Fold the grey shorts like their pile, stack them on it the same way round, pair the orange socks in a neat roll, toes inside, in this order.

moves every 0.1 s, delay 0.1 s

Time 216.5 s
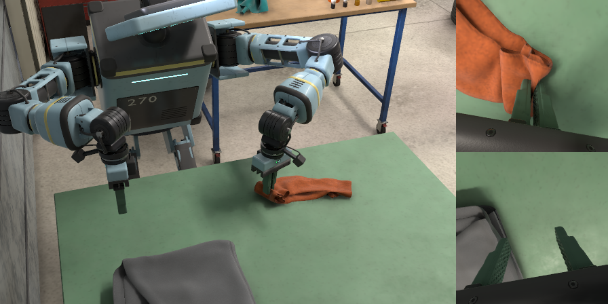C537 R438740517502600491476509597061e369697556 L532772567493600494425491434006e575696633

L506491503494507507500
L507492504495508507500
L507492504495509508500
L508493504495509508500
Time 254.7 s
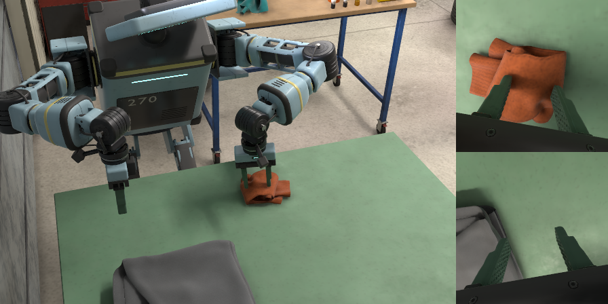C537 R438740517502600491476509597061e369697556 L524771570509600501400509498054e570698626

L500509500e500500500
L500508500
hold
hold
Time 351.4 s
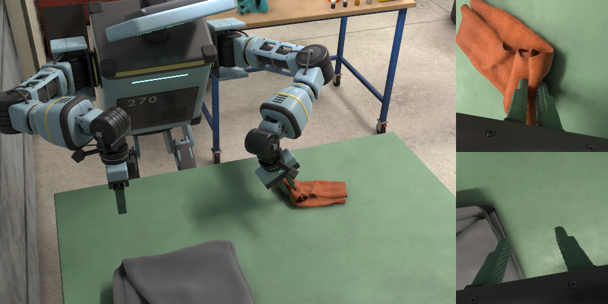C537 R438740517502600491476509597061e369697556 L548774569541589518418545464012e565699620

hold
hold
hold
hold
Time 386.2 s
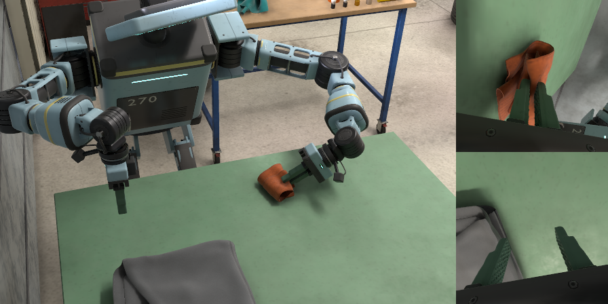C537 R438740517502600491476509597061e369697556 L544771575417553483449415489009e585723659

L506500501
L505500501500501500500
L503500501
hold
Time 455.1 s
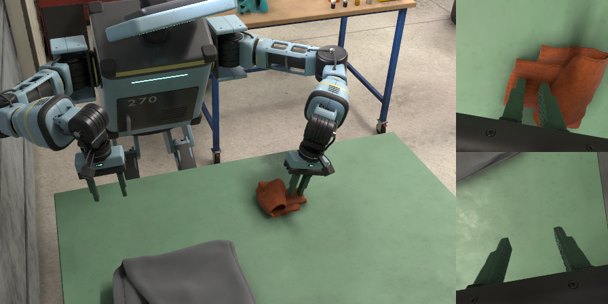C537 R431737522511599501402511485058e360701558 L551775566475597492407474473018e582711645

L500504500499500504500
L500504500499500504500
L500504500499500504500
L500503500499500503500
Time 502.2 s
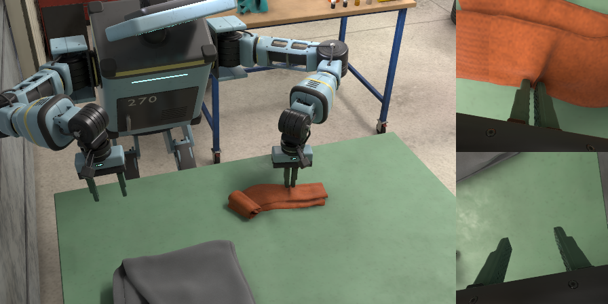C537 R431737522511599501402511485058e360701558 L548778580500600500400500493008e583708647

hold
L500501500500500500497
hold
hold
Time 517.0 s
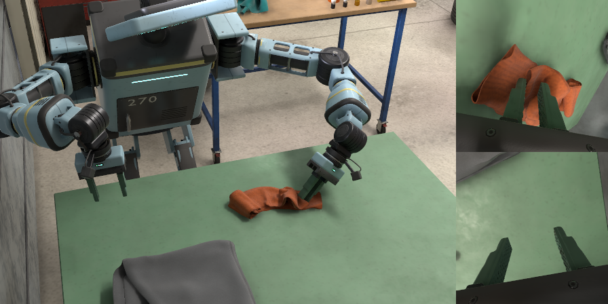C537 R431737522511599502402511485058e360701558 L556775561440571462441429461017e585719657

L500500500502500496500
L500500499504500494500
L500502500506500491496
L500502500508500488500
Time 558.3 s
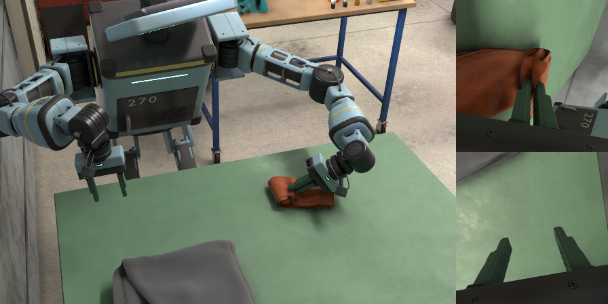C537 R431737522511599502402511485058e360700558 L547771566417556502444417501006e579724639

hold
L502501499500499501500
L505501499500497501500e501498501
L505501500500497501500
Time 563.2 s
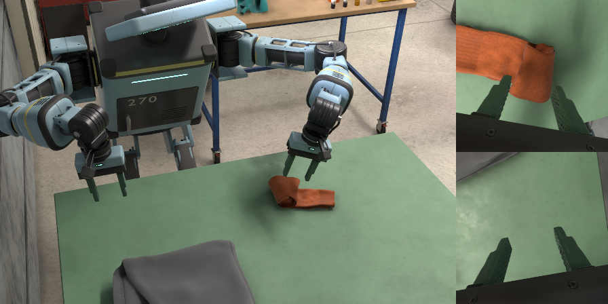C537 R431737522511599502402511485058e360700558 L550759566475597500403475498055e580704642

L486502500500500486500
L485504500500500485500
L485504499500500485500
L486506500500500485500
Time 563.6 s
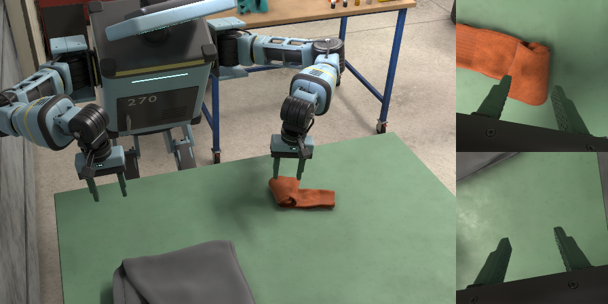C537 R431737522511599502402511485058e360700558 L543760566496600500400496498055e577700637

L487507500500500486500
L490507500500500489500
L494507500500500491500
L497507500500500494500
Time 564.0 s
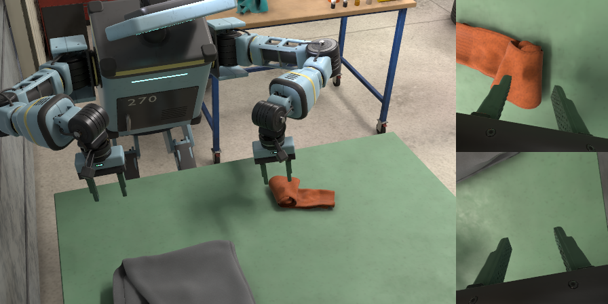C537 R431737522511599502402511485058e360700558 L538763566516599500401516498055e573698629

L498509500501500496500
L499510500501500497500e495498494
L500510500500500497500e497500496
L500509500e498502497
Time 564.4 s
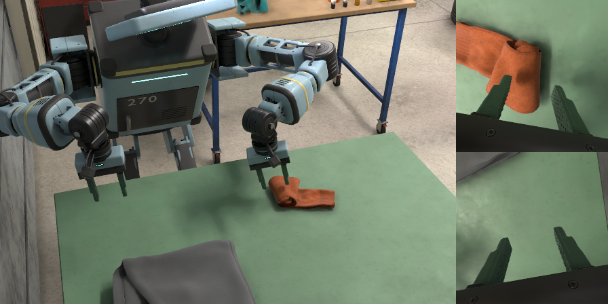C537 R431737522511599502402511485058e360700558 L537767566524597501403524498055e570698626

L500509500500500498500e498505496
L501509499500500498500e498505496
L500510499500500498500e498502497
L500510500500500498500
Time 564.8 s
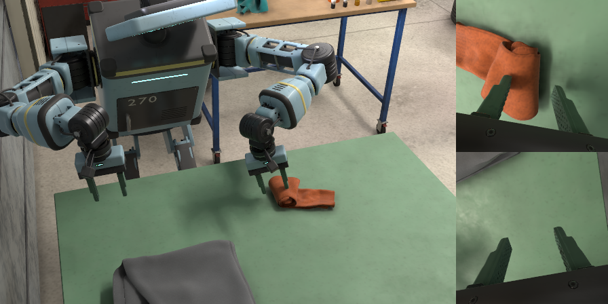C537 R431737522511599501402511485058e360700558 L537771566527596500404527498055e569699624

L500508500500500498500
L501507500500500498500
L501506500500500498493
L501503500500500497500
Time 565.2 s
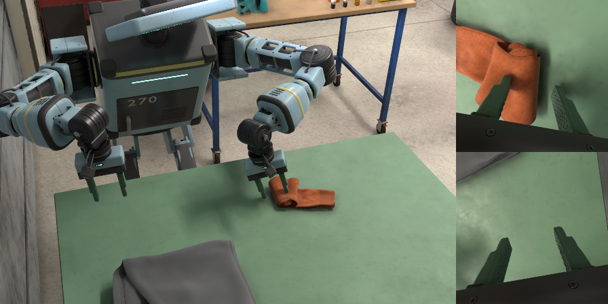C537 R431737522511599502402511485058e360700558 L537775566530595501405530498055e568700623

L502502500500500495492
L504501500500500494500
L504500500500500494493
L504500500500500494500
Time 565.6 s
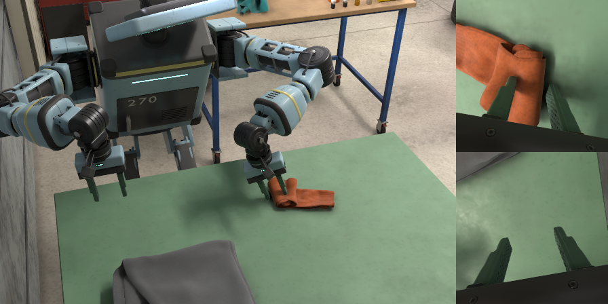C537 R431737522511599502402511485058e360700558 L538776566537593501407537498041e567700621

L505500500500500493493
L504500500500500493500
L503500500500500494494
L504500500500500494500
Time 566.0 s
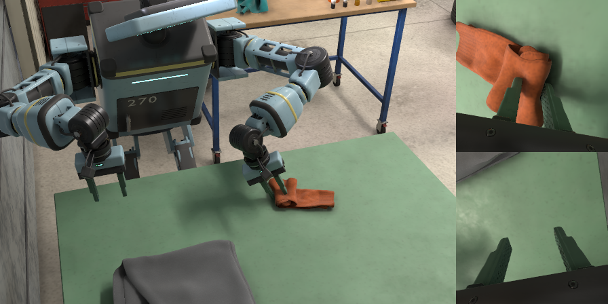C537 R431737522511599502402511485058e360700558 L540775566547588501412547498023e564700618

L504500500500500495493
L503499500500500496500
L502499500500500497493
L502500500
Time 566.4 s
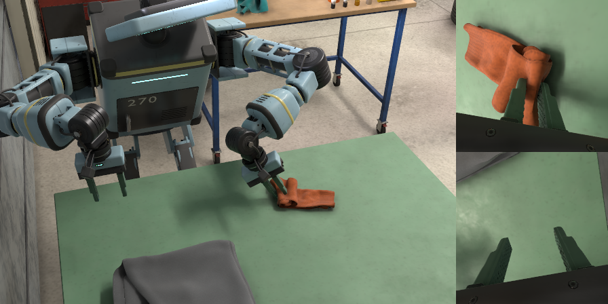C537 R431737522511599502402511485058e360700558 L541775566553585500415553498014e563699617

L502501500500500501495
L502501500500500503500
L501500500500500504495
L500500500500500503504
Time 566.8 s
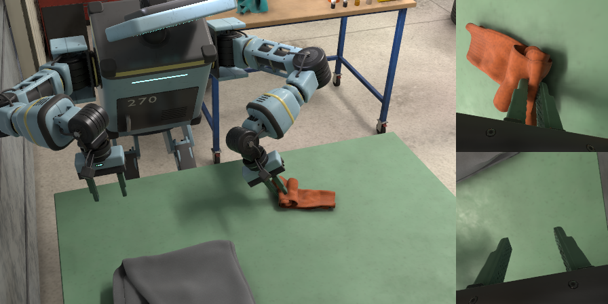C537 R431737522511599502402511485058e360700558 L542775566552585500415552498013e563699618

L500501500
hold
hold
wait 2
L501498500500500504500
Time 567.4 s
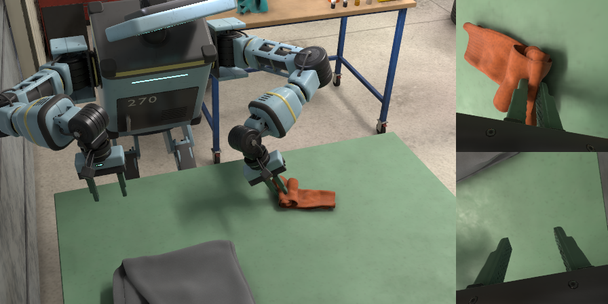C537 R431737522511599502402511485058e360700558 L542774566550587500413550498013e564699618

L503495500500500508500
L504493500500500510500
L504493500500500511500
L505494500500500511500
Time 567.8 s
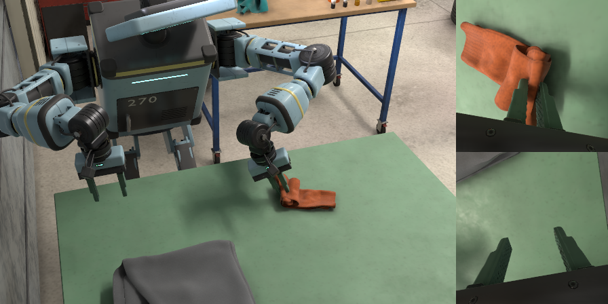C537 R431737522511599502402511485058e360700558 L543772566537593501407537498013e569699624

L505494499500500512500e511499515
L506494500500500513500e511498516
L507493499500500514500
L509493499500501515500
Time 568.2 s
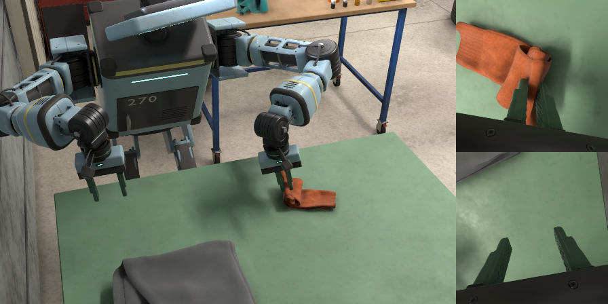C537 R431737522511599502402511485058e360700558 L545769566522598500402522498013e573699629

L510494500500501515500
L510495499500501516500
L510496499500501516500
L510498499500501516500
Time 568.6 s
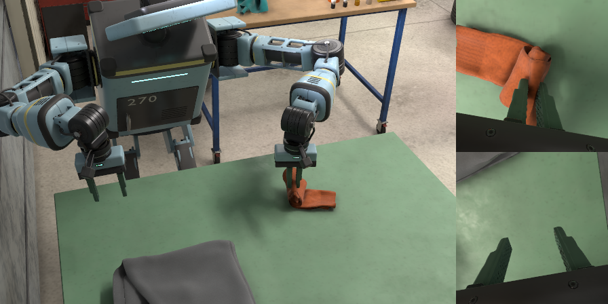C537 R431737522511599502402511485058e360700558 L550767566498600500400498500012e578701636

L510499499500501516500
L511499499500501517500
L511500499500501517500
L511500499500501517500
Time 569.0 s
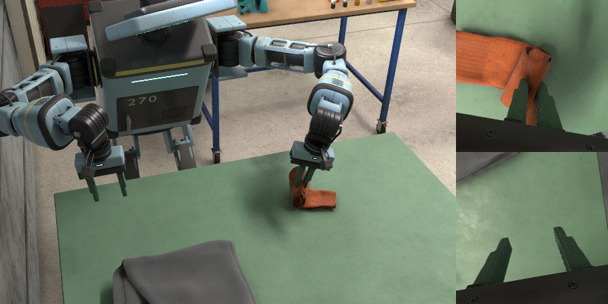C537 R431737522511599502402511485058e360700558 L555766565473596500404473501012e580706641

L511500499500501516500
L507500499500500510500
L502500500501500503504
hold
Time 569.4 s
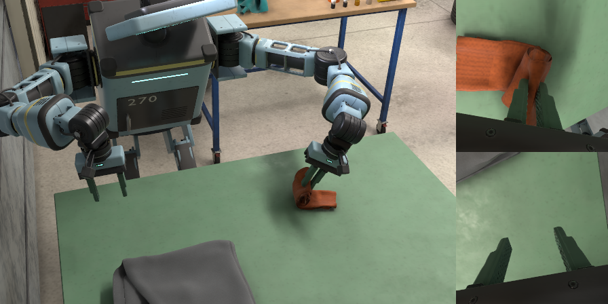C537 R431737522511599502402511485058e360700558 L558766565456590501410456501012e581710642

L499500500
hold
hold
L504501500500500506500
L508502499500501512500
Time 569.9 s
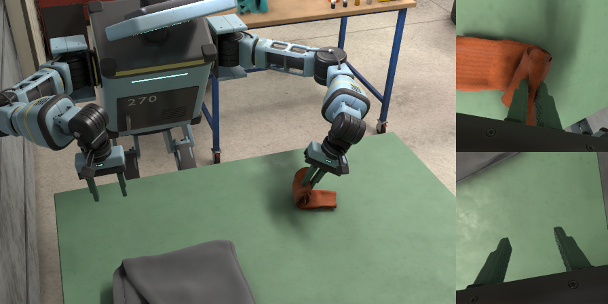C537 R431737522511599502402511485058e360700558 L558766565455589501411455502012e580711641

L509503499500501514500
L508502499500501513500e497507492
L507502499500501511500e496506491
L507501499501501510500
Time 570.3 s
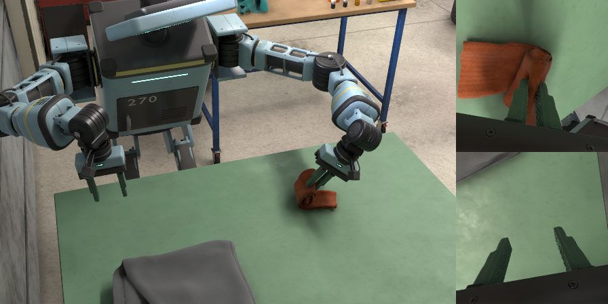C537 R431737521511599502402511485058e360701558 L562767565440580502420440502012e580714639

L507502500501500510500
L506504500501500510500
L507503499500500509500
L506503499500500509500
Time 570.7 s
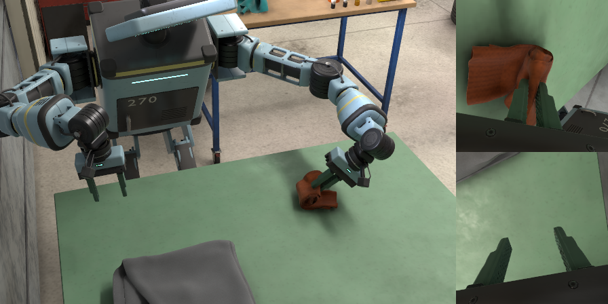C537 R431737522511599502402511485058e360700558 L565768565429570503430429502012e577718634

L506504500501500508500
L505504499501500508500
L505504499500500507500
L504503500500500506500
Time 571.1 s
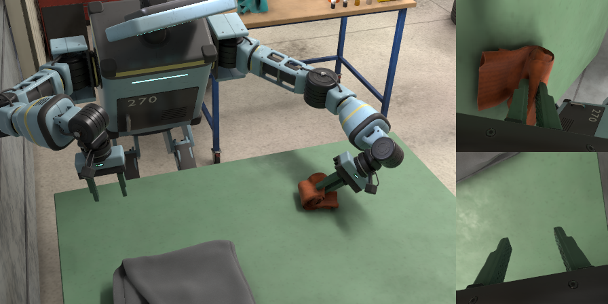C537 R431737522511599502402511485058e360700558 L568770564420560503440420501012e572722627

hold
L500501500
hold
hold
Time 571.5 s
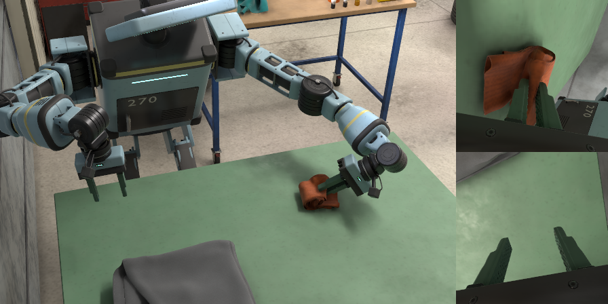C537 R431737522511599502402511485058e360700558 L569771564417556503444417501012e568725623

hold
L500500500500499499510
L500500500500499498500
L501499500500499497500
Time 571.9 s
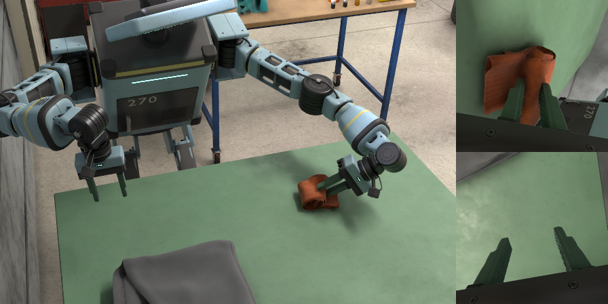C537 R431737521511599502402511485058e360700558 L569771564418557502443418501022e569725624

L501499500500499497497
hold
L501500500499500498503
L501499500499500498508
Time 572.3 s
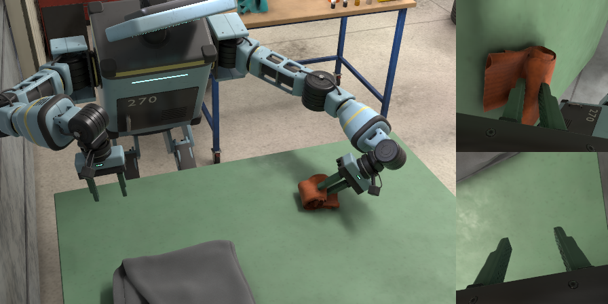C537 R431737522511599502402511485058e360700558 L569771564420560502440420501019e571723627

L502498500500500498500
L502499500500500498503
L502499500500500498500
L503498500500500497504
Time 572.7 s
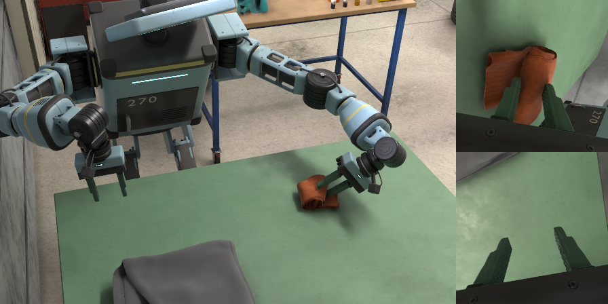C537 R431737522511599502402511485058e360700558 L570770564422563501437422501030e572722628

L503498500500500496500
L504498500500500496503
L505498500500500495500
L506498500500500494504
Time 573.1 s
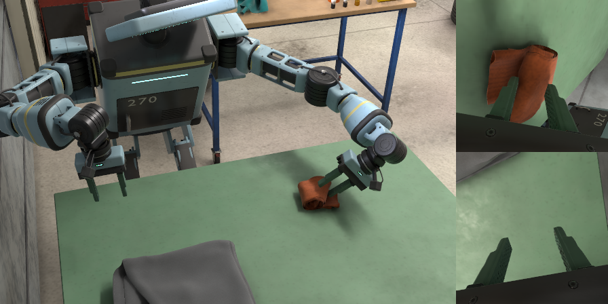C537 R431737522511599502402511485058e360700558 L571769564426567501433426501037e573721629

L506497500500500494500
L505497500500500494503
L504496500500500495500
L505495500500500495500
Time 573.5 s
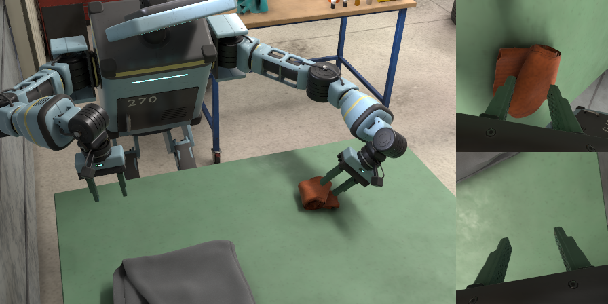C537 R431737522511599502402511485058e360700558 L574768564432573502427432501044e575718631

L505495500500500494500e502489506
L504495500500500493505
L503494500499500494500
L503494500500500494500
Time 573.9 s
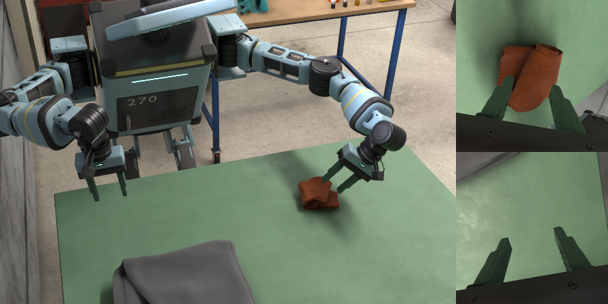C537 R431737522511599502402511485058e360700558 L576766564439579501421439501049e576714632

L502493500500500494500
L501493500500500494504
L500493500500500494500
L499493500500500494500
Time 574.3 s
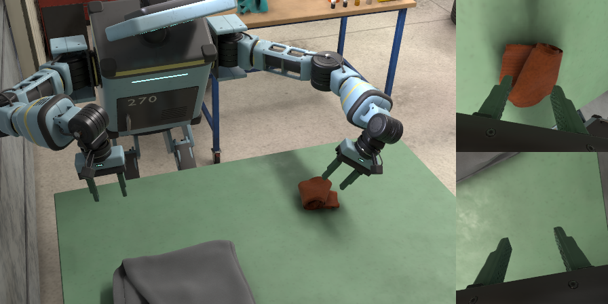C537 R431737522511599502402511485058e360700558 L576763564447585501415447501053e577711635

L499493500500500493500
L498493500499500493503
L497493501499500494500
L497493500500500495500
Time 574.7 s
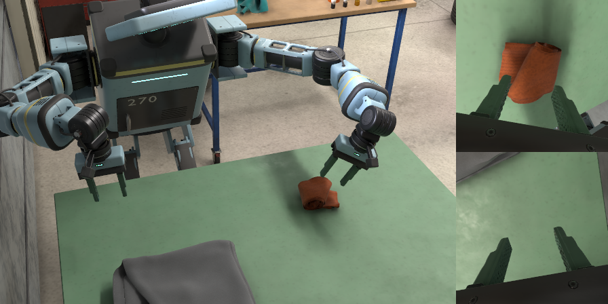C537 R431737522511599502402511485058e360700558 L576760564456590501410456502056e579708638

L498495500500499497500
hold
L500500500500500500500
hold
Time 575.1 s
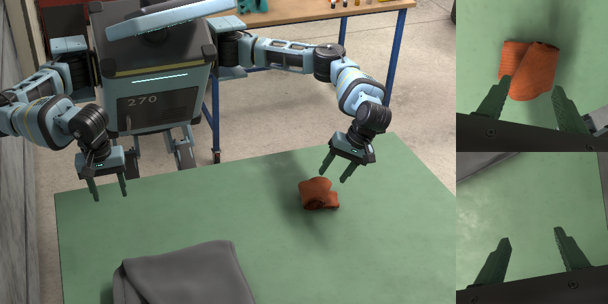C537 R431737522511599502402511485058e360700558 L575758564459591500409459501056e579706639

L499500500500501499500
L496500500500501495500
L492500500500501492503
L490500499500501490500
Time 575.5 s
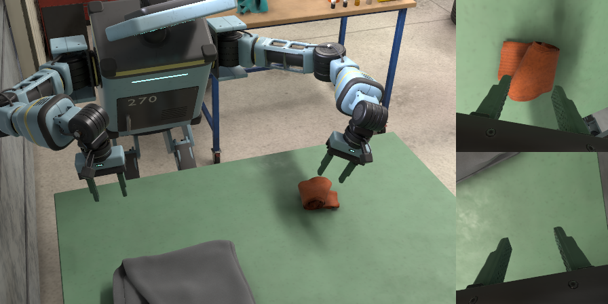C537 R431737522511599502402511485058e360700558 L574758564464593501407464502056e579705639

L490500499500502489504e500490502
L490500499499502489500
L489501500499501489500
L488502500500500489500
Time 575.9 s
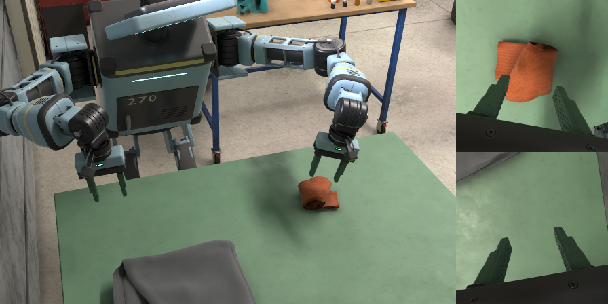C537 R431737522511599502402511485058e360700558 L569758564479598501402479505060e579702640

L487502500500501488500
L486504501499501487500
L485506501499500487500
L486507501499500488500
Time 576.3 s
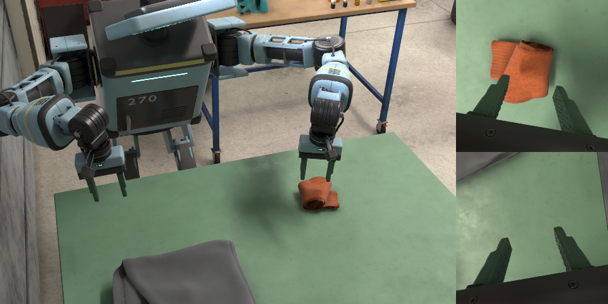C537 R431737522511599502402511485058e360700558 L563759564498600500400498506060e579700640

L487507501499501488500e495493493
L490507501499501489500e494493491
L493508501500500491503
L496508500500500493500
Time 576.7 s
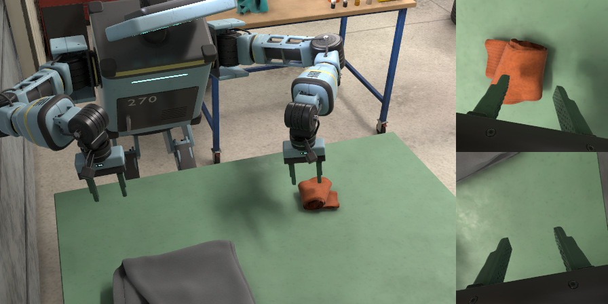C537 R431738522511599502402511485058e360700558 L558763564516599499401516507060e577697637

L499509500499500495500
L500510500499500496500
L500510500500500496500
L500510500500500497500
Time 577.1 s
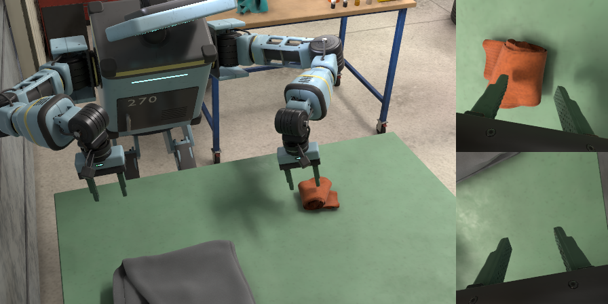C537 R431737522511599502402511485058e360700558 L557767564523597498403524507063e576698635

L500510500500500497500
L500510500
L500510500500500498500
L501510500
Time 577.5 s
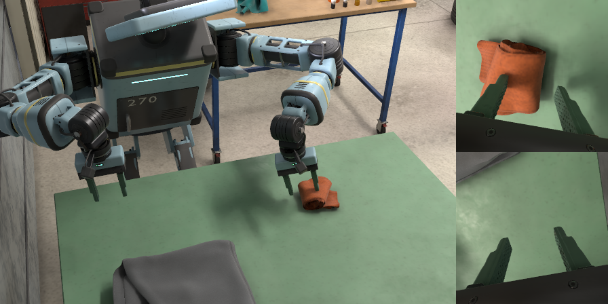C537 R431737522511599502402511485058e360700558 L557771564527596498404527507063e575699633

L501509500500500498500
L501507500
L500506500500500498493
L501504500499500497500
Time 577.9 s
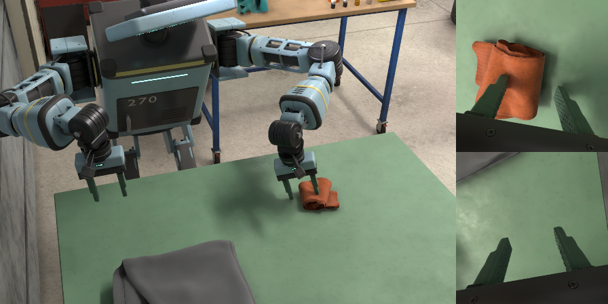C537 R431737522511599502402511485058e360700558 L558775564530595498405530507063e575701632

L502502500499500496493
L504500499500500495493
L505500499500500494493
L506500500499500494493e497495497
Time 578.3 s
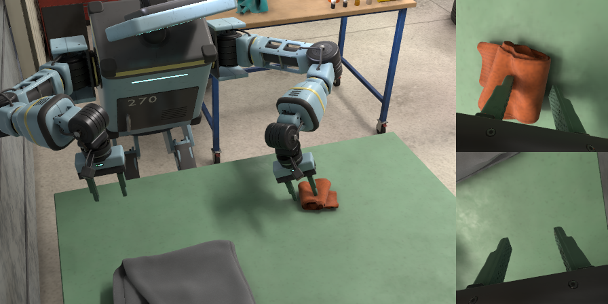C537 R431737522511599502402511485058e360700558 L559775564537593498407537507046e574701631

L505500500499500494493
L504499499500500493493
L504500499500500493493
L505500500499500494493
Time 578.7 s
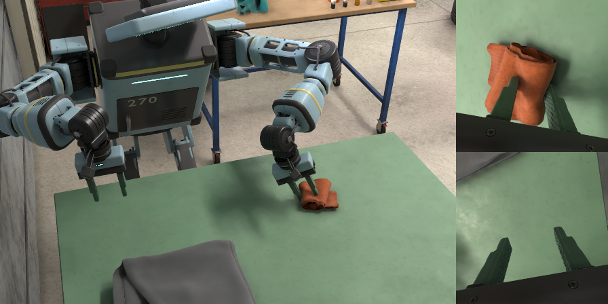C537 R431737522511599502402511485058e360701558 L561775564547588497412547506032e572699628

L504499500499500495493
L504499500500500495493
L503499500500500497493
L502500500500500499493
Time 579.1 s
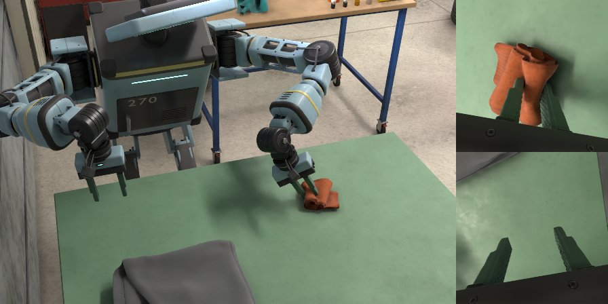C537 R431737522511599502402511485058e360701558 L562774564553585496415553506020e572699628

L502500500500500500493
L501500500500500501500
L500500500500500502494
L500501500
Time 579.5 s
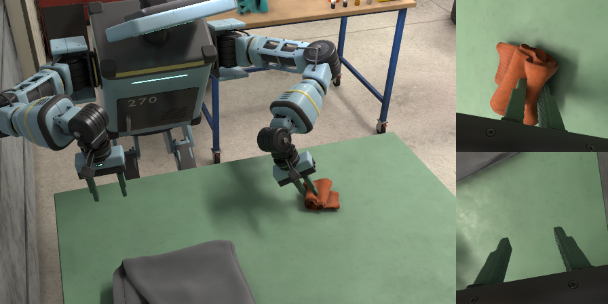C537 R431737522511599502402511485058e360701558 L563774564552585496415552506015e572699628

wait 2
L500501500500500500494
L500501500500500500504
L499500500
L498499500
L496498500
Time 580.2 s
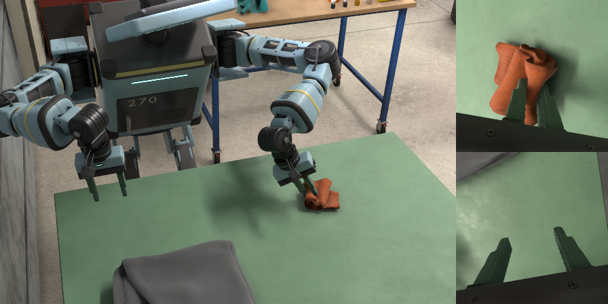C537 R431737522511599502402511485058e360701558 L563774564552586496415552506015e572699628

L494498500
L492499500
L489500500500499501500
L486500500501498501500
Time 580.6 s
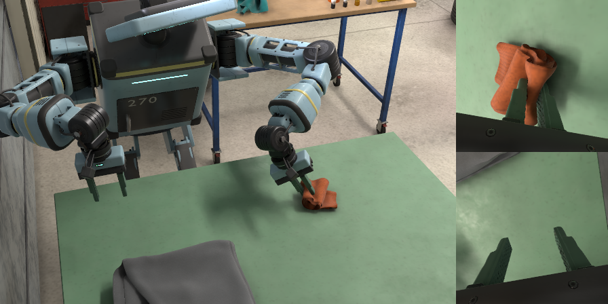C537 R431737522511599502402511485058e360701558 L560773564552586496415552506015e571699627

L484500501
L483500501500498500500
L483500501500497501500
L484501501e493498492
